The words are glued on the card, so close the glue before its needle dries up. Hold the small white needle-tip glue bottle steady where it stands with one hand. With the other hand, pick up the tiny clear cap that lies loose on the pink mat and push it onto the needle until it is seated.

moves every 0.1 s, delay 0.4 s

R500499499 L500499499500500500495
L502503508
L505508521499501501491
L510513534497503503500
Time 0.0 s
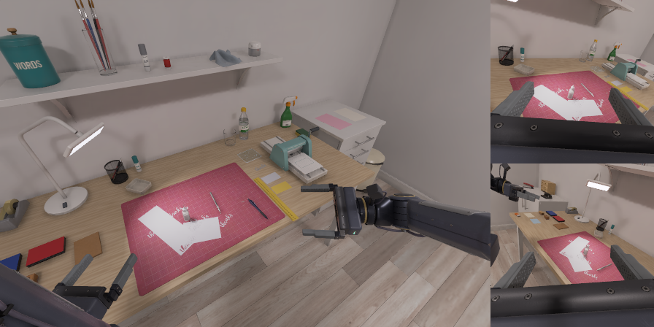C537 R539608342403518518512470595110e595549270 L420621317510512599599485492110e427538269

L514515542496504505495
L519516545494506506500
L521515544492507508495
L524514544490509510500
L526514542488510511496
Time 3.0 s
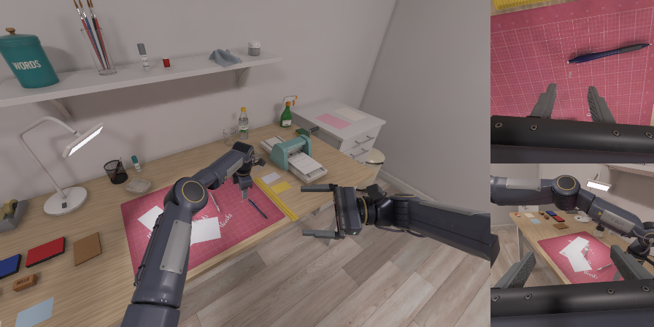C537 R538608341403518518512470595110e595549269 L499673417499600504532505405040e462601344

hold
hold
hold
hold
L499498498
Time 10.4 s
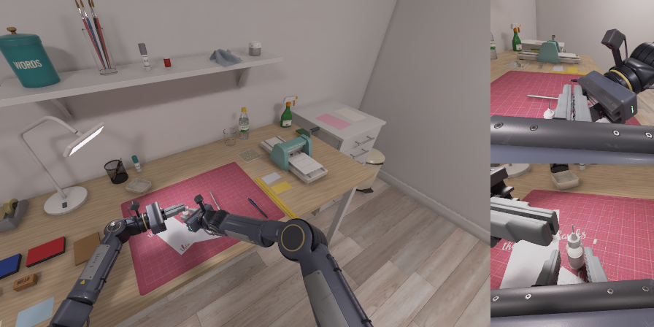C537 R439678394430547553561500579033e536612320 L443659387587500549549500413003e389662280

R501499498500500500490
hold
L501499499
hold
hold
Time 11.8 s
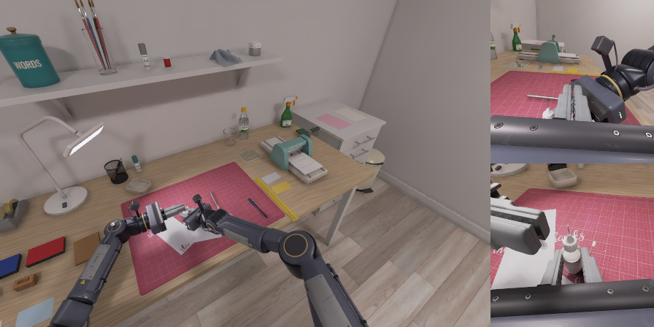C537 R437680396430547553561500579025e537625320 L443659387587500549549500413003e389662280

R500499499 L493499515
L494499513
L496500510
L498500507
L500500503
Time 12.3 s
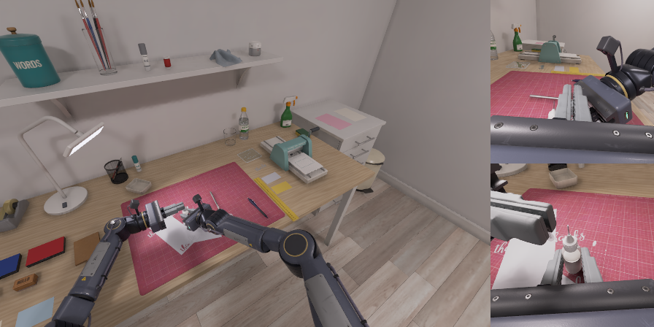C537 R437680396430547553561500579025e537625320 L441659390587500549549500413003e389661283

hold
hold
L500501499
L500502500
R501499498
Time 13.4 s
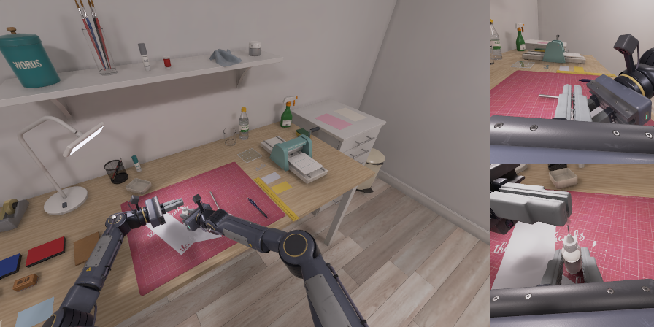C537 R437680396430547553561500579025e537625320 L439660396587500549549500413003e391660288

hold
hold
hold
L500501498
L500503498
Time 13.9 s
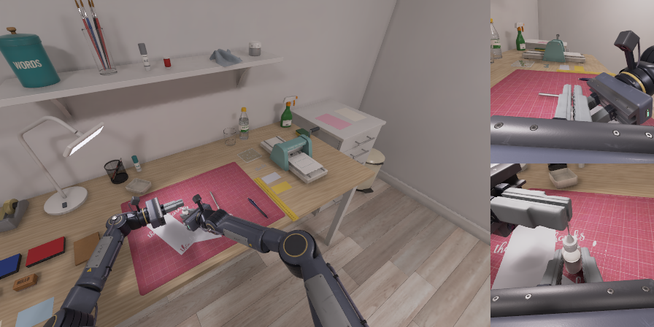C537 R437680396430547553561500579025e537625320 L439662395587500549549500413003e391661288

L500505499
L501504499
L501504499
L501505499
hold
hold
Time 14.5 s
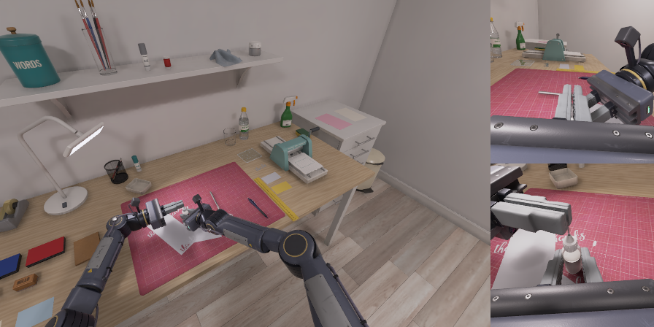C537 R437680396430547553561500579025e537625320 L439663395587500549549500413003e392662288

L501502499
L501501499
hold
hold
R501498498501500501525 L501501499499500501519
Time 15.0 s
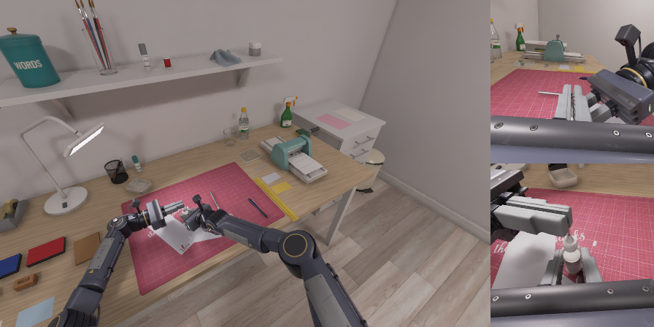C537 R437680396430547554561500579025e537625320 L439664396587499549549500413003e392663289

hold
R501499499500500500500
hold
hold
R501498498
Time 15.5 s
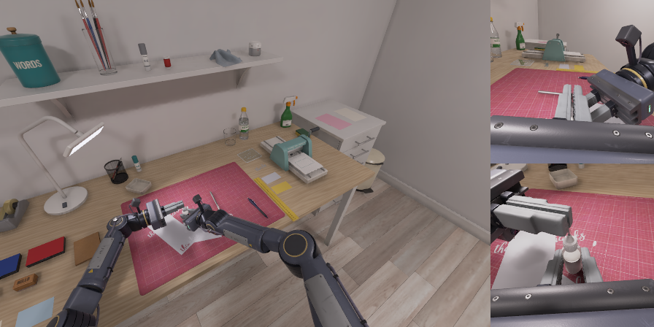C537 R437680396430546554561500579025e537625320 L439664395587500549549500413003e392662288

hold
hold
R503496496500500500515 L497497497500500500515
R507492491 L492495494
R512488487 L488494492
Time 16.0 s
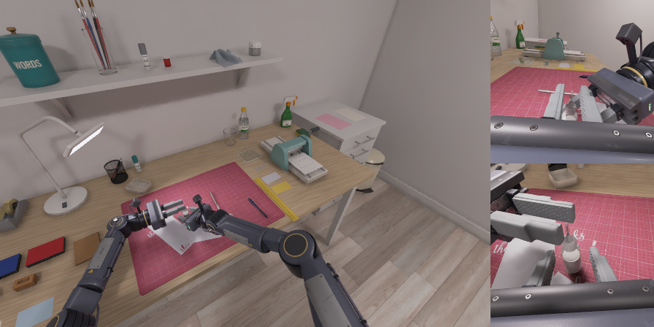C537 R437680396430547554561500579050e537625320 L439664395587501549549500413022e392662288

R519483482 L483491488
R527474479 L475485484
R530471481 L474481484
R525475483 L480481487
R515484489 L489487492
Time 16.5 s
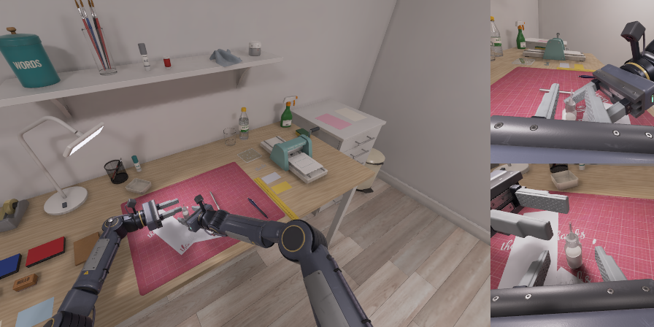C537 R441676391429547553560500580065e534605318 L434662392587501549549500413037e390661285

R506492494 L494493496
hold
hold
hold
hold
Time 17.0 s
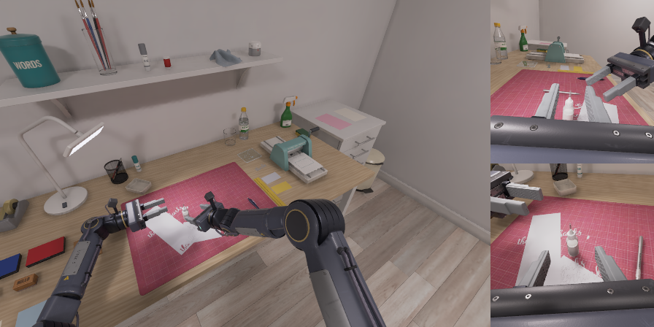C537 R452665386430547554561500579065e535586314 L425655387587501549549500413037e386657281

hold
R500499499
hold
R500499499
hold
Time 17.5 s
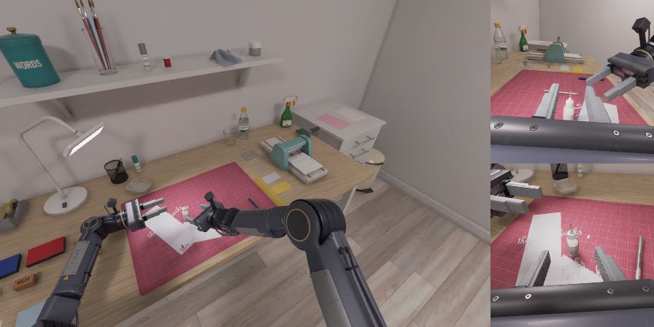C537 R452666385430547554561500579065e536586314 L425655388587501549549500413037e386657281

hold
hold
hold
hold
hold
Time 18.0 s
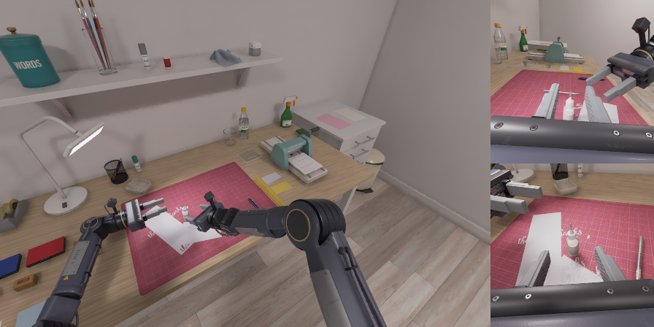C537 R451666385430547554561500579065e536586314 L425655388587501549549500413037e386657281

done
